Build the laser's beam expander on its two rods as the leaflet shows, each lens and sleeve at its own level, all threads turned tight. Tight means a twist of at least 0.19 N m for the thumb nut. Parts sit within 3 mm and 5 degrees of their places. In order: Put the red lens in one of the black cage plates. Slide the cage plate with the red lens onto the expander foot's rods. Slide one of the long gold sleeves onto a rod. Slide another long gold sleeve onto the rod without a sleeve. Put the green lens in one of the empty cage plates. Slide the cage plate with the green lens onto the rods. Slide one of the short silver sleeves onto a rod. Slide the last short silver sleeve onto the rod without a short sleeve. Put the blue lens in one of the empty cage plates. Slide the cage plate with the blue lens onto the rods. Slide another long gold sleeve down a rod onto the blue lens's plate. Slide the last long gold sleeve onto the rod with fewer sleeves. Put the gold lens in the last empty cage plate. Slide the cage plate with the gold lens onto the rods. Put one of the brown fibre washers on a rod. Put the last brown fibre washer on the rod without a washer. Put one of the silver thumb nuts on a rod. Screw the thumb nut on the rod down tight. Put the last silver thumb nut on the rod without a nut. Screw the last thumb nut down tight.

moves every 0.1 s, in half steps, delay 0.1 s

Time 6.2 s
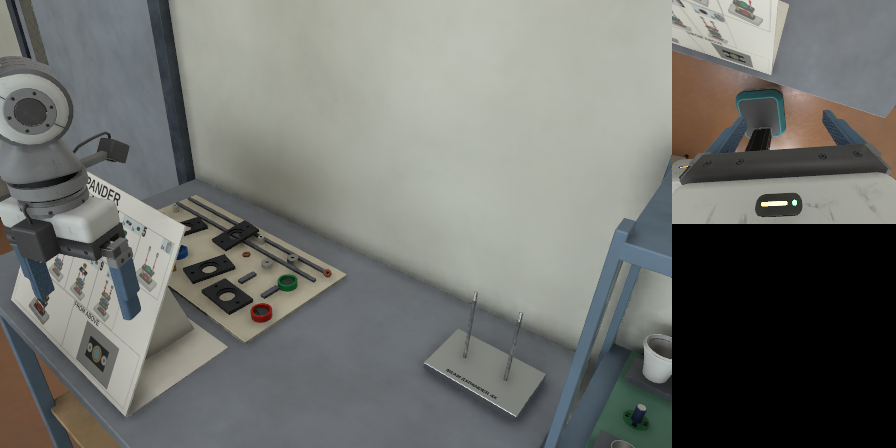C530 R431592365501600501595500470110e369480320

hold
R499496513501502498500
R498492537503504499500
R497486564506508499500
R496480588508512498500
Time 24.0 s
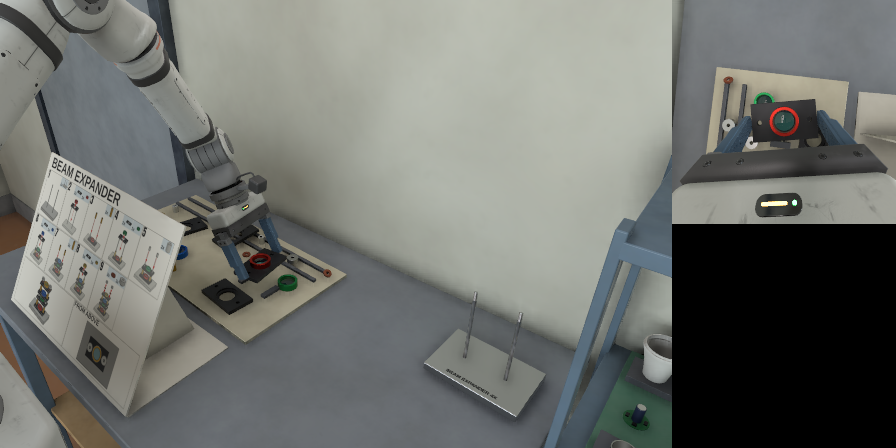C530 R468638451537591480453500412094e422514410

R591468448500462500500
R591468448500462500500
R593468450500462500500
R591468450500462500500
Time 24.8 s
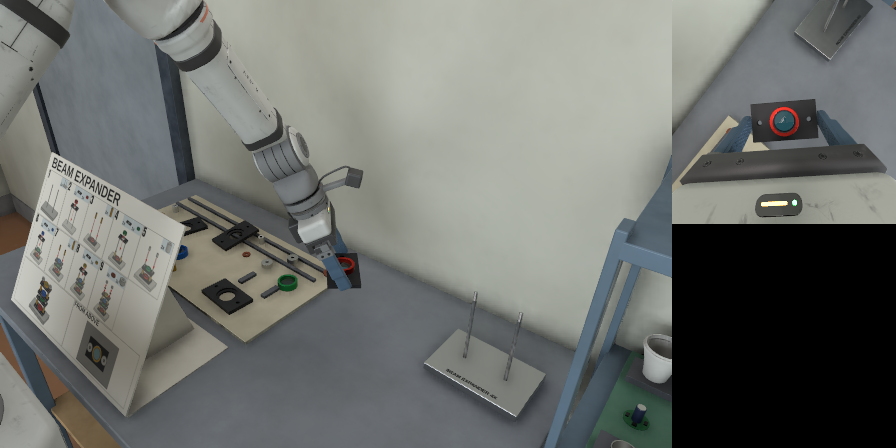C530 R507625430542591503507500400094e439502386

R547484475500480500500
R546484477500482500500
R547484475500482500500
R545484475500482498500
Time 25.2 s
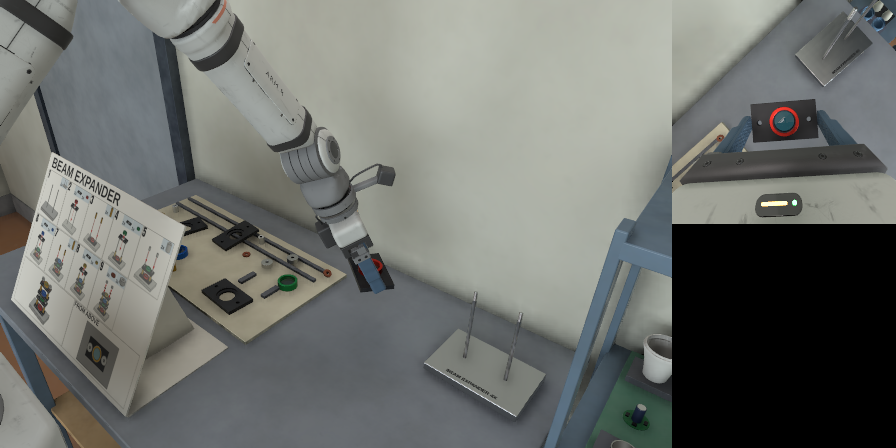C530 R518622424541591510522500402094e444501379

R545484475500480498500
R545482475500480500500
R545484475500480500500
R547484475500482500500
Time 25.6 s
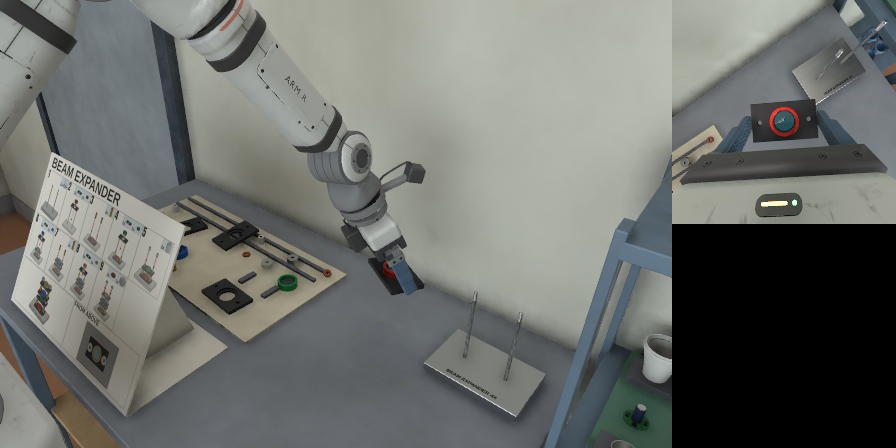C530 R526619419540590515534501406094e448501374

R547484475500482500500
R545484475500480500500
R545484475500480500500
R545484475500480498500
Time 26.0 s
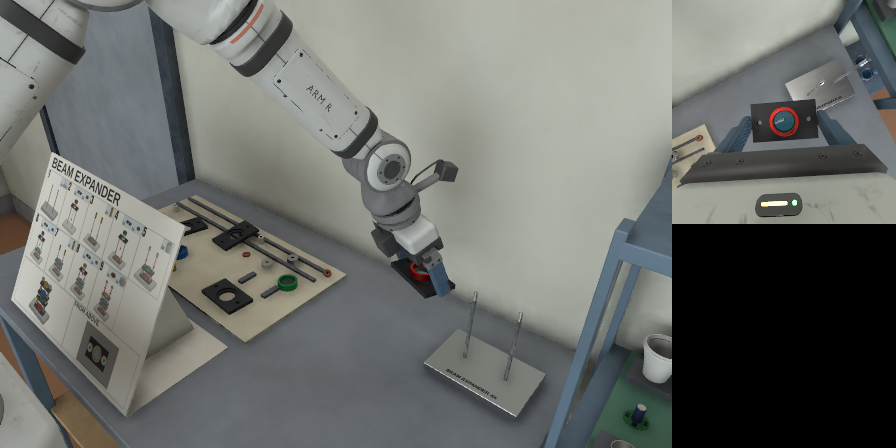C530 R537615413537591521548501412094e452502369

R547484475500480498500
R549482473500480500500
R563478463498474500500
R578474458500468500500
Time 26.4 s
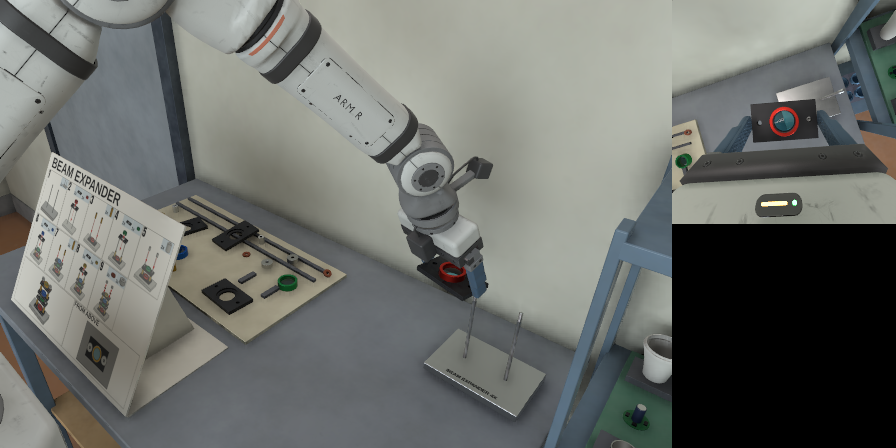C530 R548612408534590526561500420094e457505364

R571476461500472500500
R553482470500478498500
R527490484500488498500
R507496495
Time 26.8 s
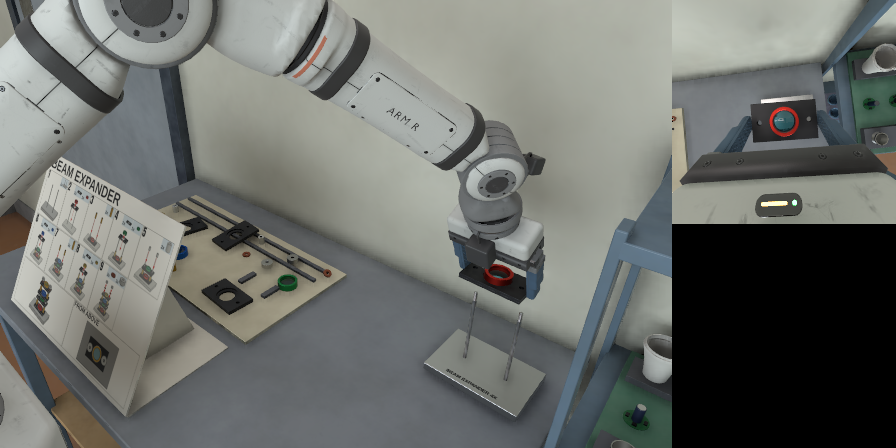C530 R561607400529590532575500433094e465511358

hold
hold
hold
hold
R500498500
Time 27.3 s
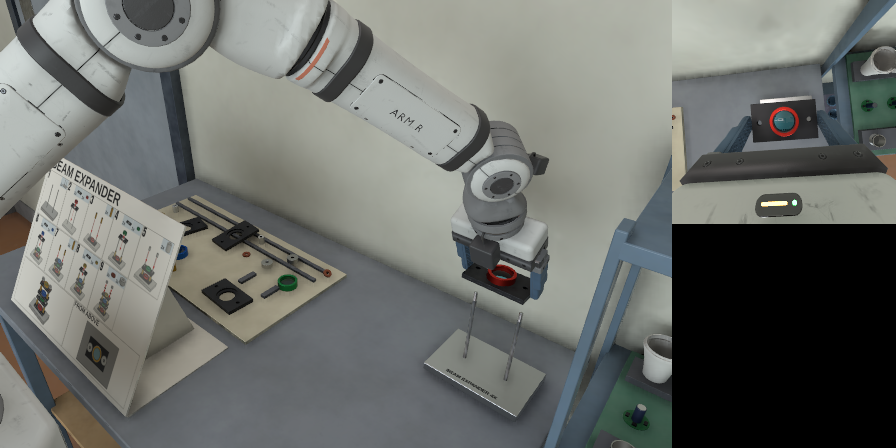C530 R561607400528590532575500434094e466511358

hold
hold
R504518501
R506536501
R506544501
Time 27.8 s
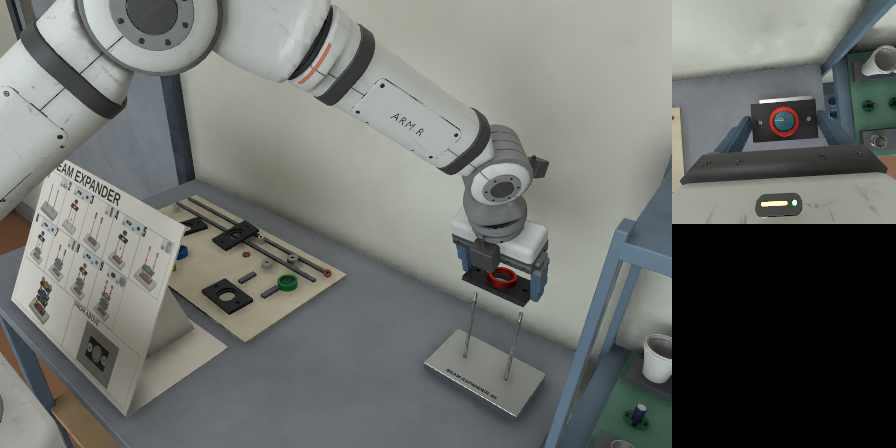C530 R562610400528590532575500434094e466512358

R502536500
R498526500500500500500
R498516500
R500508500
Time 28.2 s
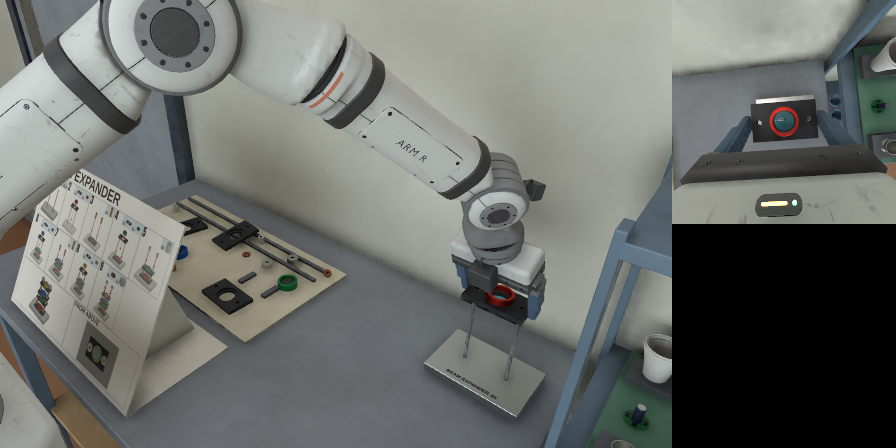C530 R562617400528590532575500434094e469516359

hold
hold
hold
R498504500
R498512500
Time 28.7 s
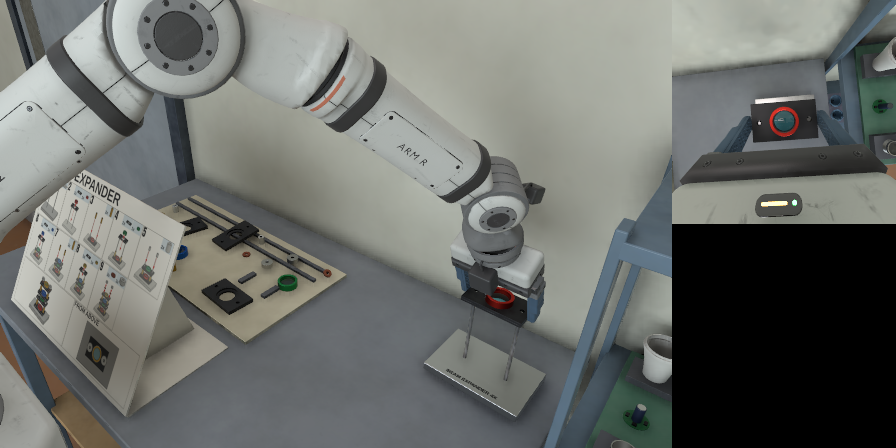C530 R562618400528590532575500434094e470517359

R500518500
R500518500
hold
hold
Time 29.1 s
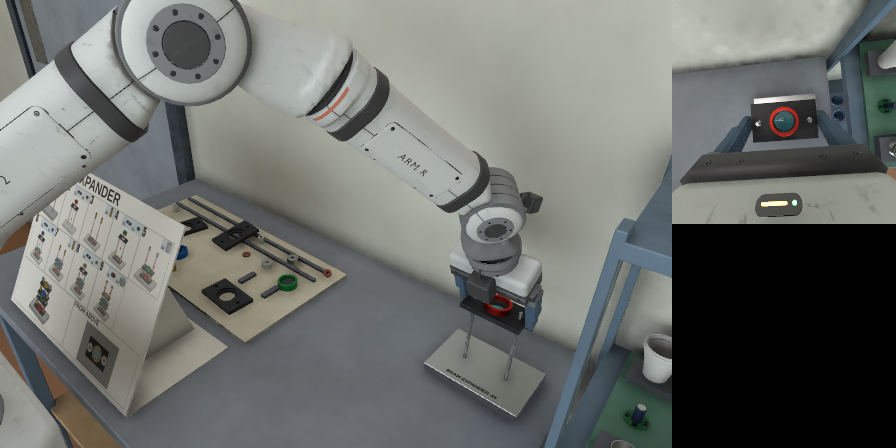C530 R562622400528590532575500434094e471518359

hold
hold
R500520498
R500544498
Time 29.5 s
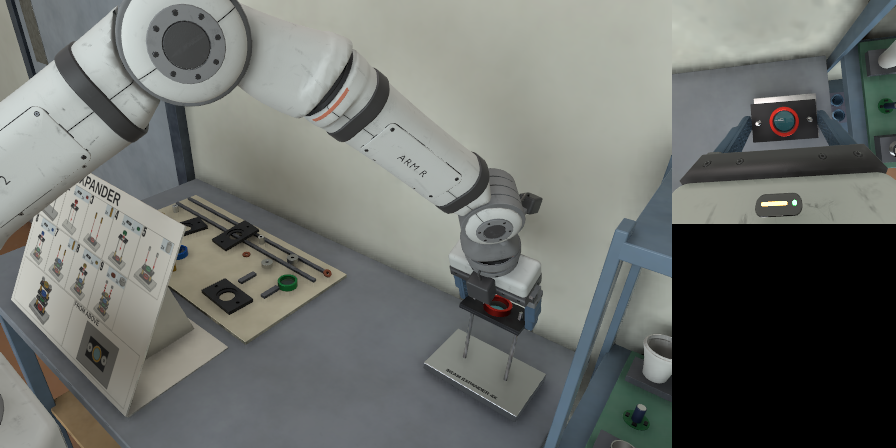C530 R562622401528590532575500434094e471518359

R500560500
R498564500
R498564500
R498564500
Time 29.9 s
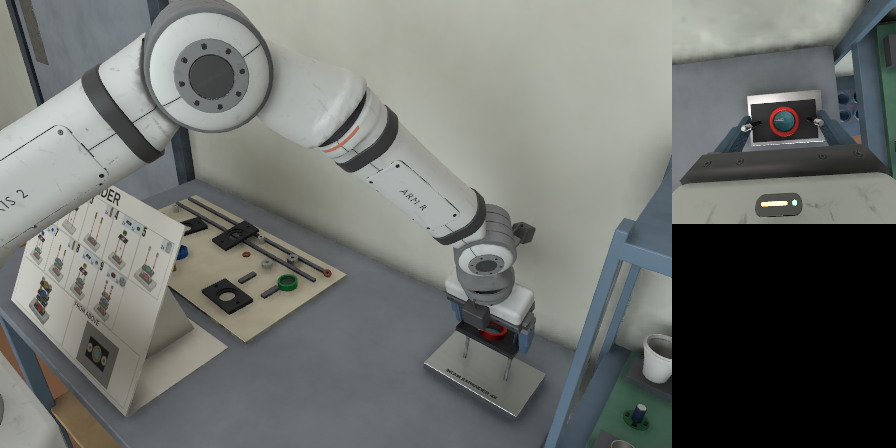C530 R562635400528590532575500434094e474524360

R500564500
R498560500
R500544500
R498528500
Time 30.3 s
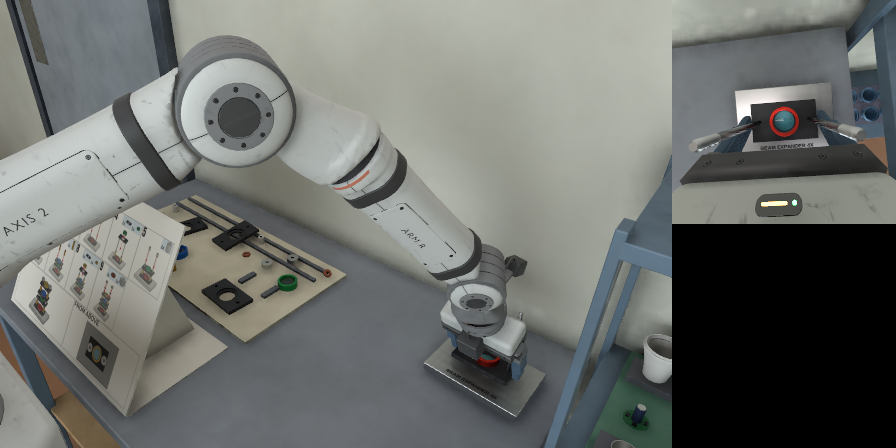C530 R562648400528590532575500434094e479533362

R498512498
hold
hold
R500500500500500500510
hold
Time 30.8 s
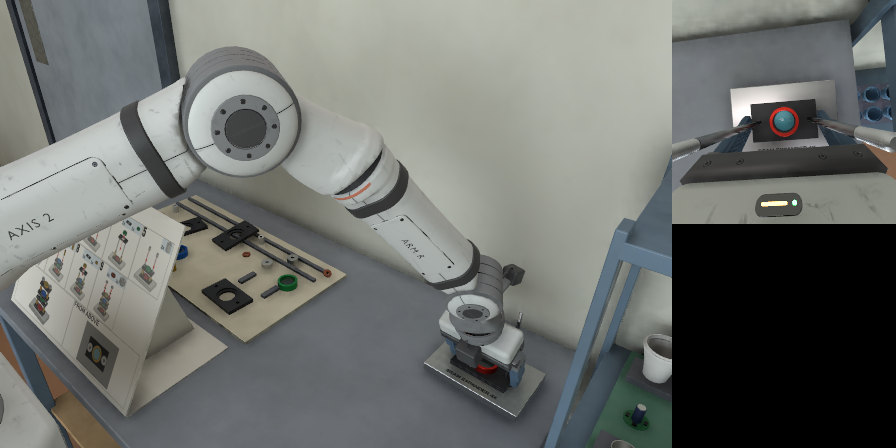C530 R562651400529590532575500434094e480535362

hold
hold
hold
hold
R484486483
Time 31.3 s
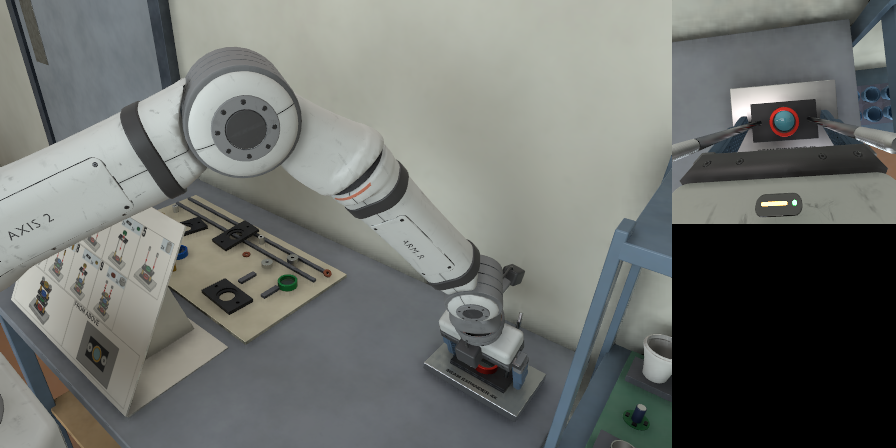C530 R562651400529590532575500434104e480535362

R469472469500498500500
R443458465500494500500
R423458476500488500500
R410470504502480500500
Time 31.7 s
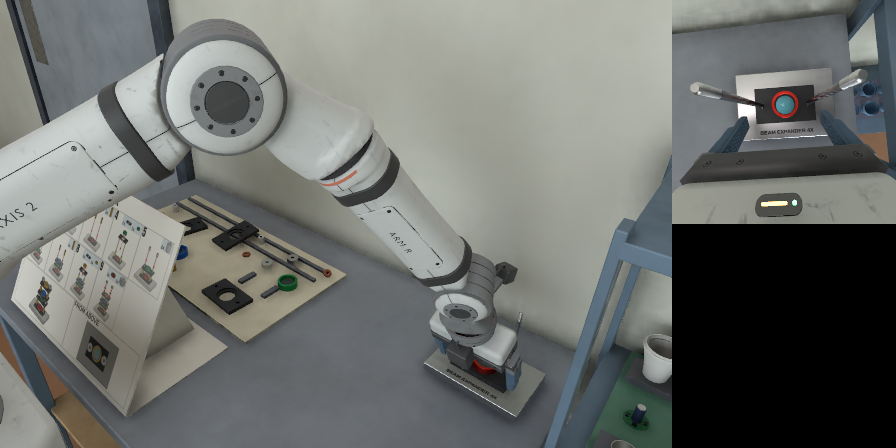C530 R556646395528590533576500435104e476527359

R404484531502474500500
R403494549502470500500
R404496554502468500460
R406498554502468500460
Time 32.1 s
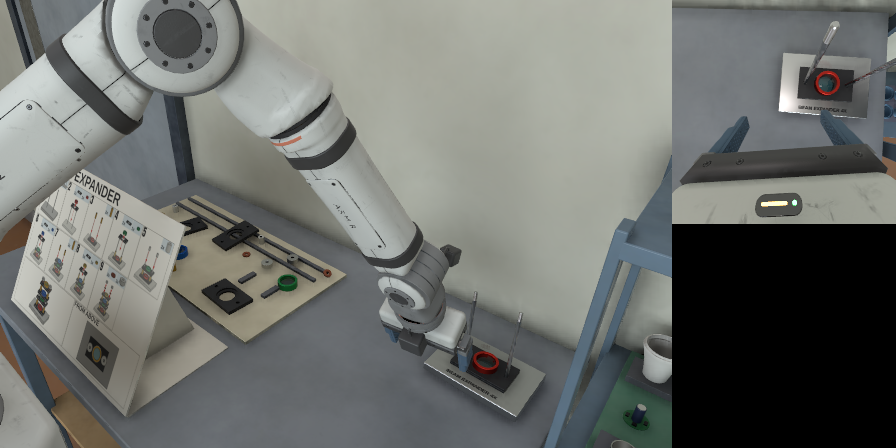C530 R536641400523590538586500449104e469516360

R406498554502468500460
R406496554502470500460
R404496554502470500460
R406496554504470501460
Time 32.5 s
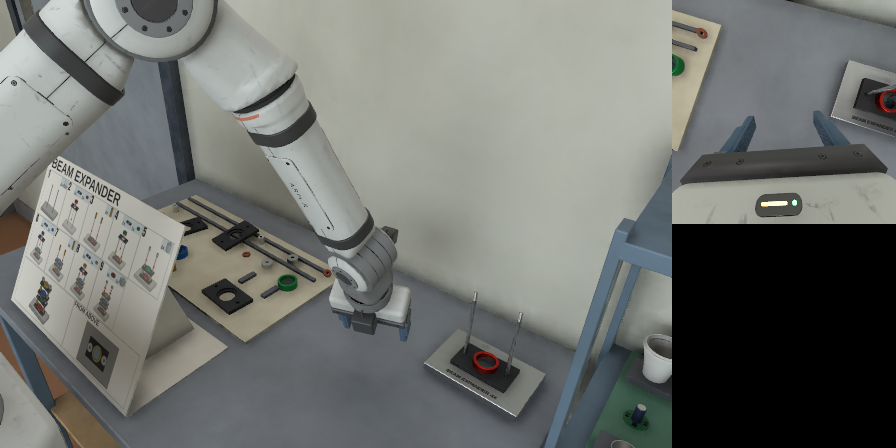C530 R516641412513589543595500470079e462511366

R406498554504468501460
R407498552502468500464
R407498552502468500500
R406498554504470501500
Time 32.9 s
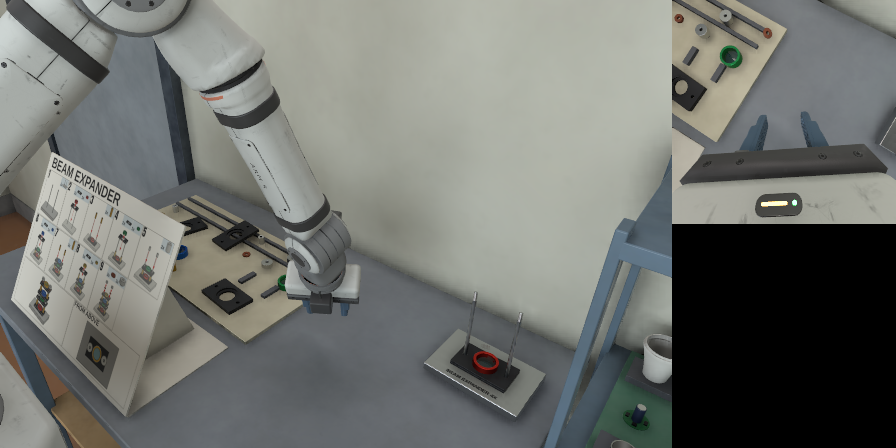C530 R496640423503588547600500493043e455507373

R406496554504470501500
R406496554502470500500
R406496554502468502500
R407498552504468503500
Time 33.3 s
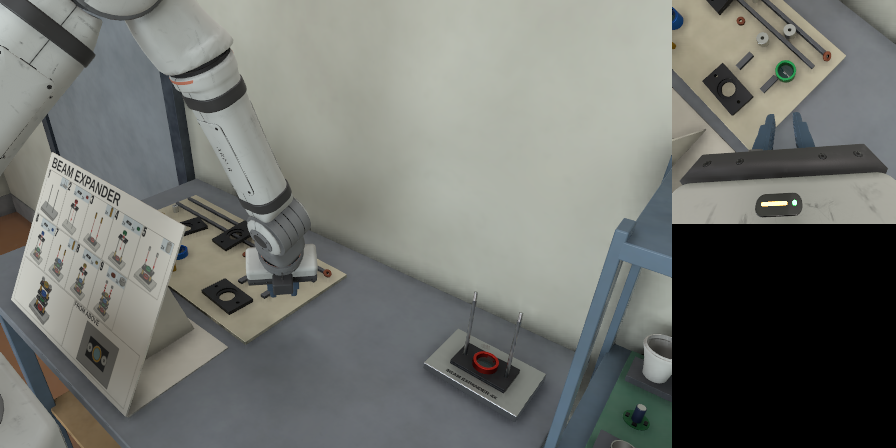C530 R478640433494588548599500513025e448505381

R409498552504470501500
R406496554502470500500
R406496554502470502500
R408498554504470503500
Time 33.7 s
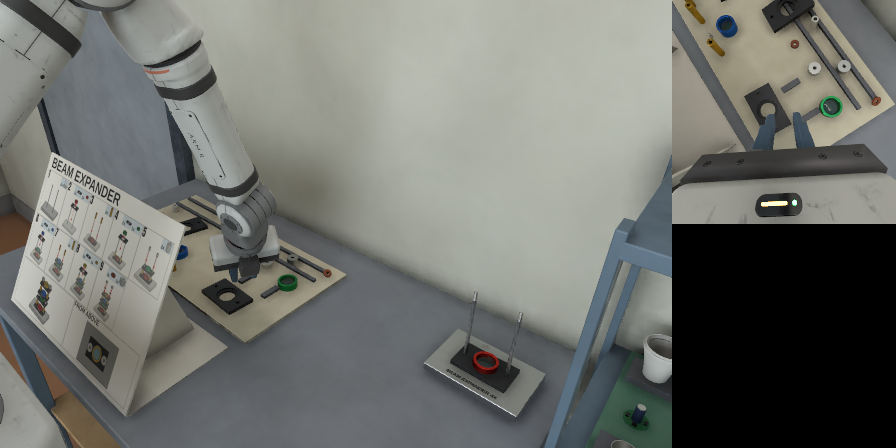C530 R458640445483587547594500535025e440505389

R409498552504468503500
R407496552502468502500
R406496554502470502500
R409498552502470502500
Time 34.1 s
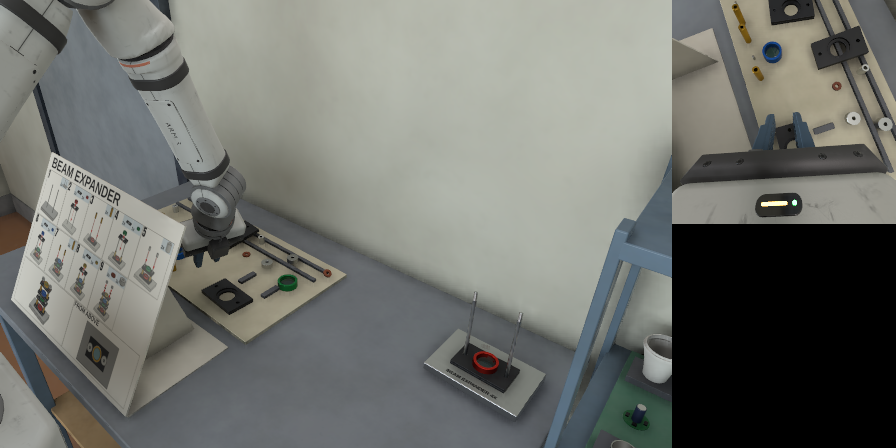C530 R435639458470586542582500558025e431506398

R415500549502472502500
R435508538502480502500
R460518524502486500500
R482514509
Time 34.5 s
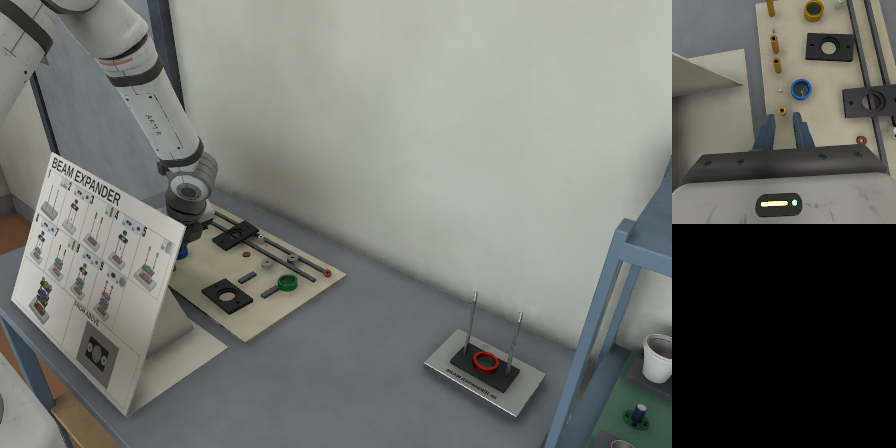C530 R418639468462585536569500572025e422509405

hold
hold
hold
R502510500
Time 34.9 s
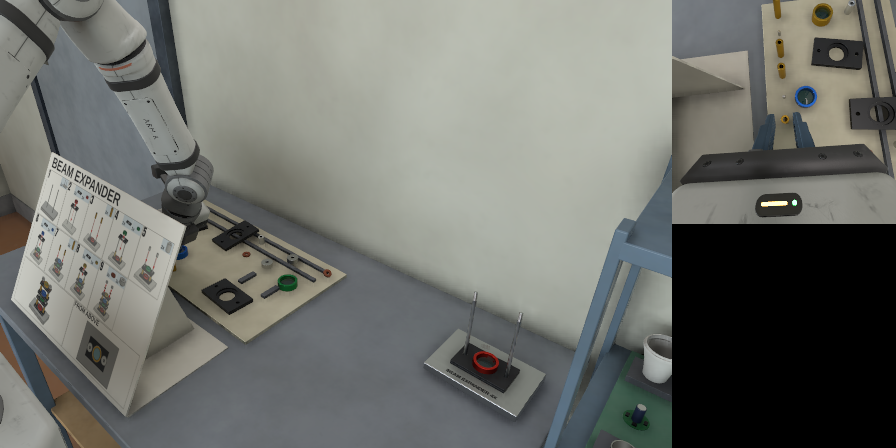C530 R415641469461585535567500575025e421510407

R502520500502500500500
R502524500
R500520500
R500520500
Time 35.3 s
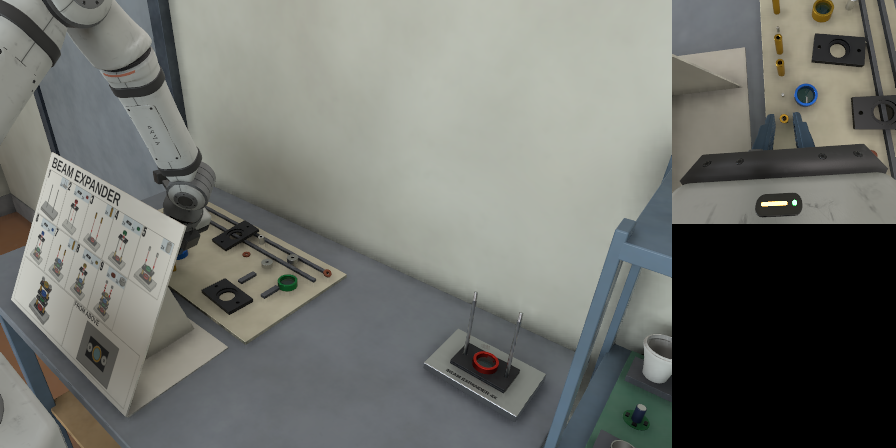C530 R416644469461585536567500575025e422513409

R500518500
R500512500
hold
hold
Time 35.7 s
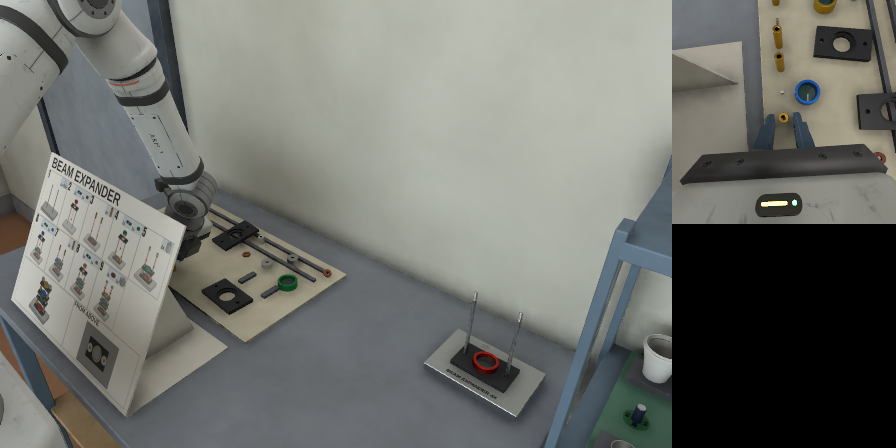C530 R416648469461585536567499575025e423515411

R500498498500500500475
hold
R500500500
hold
hold
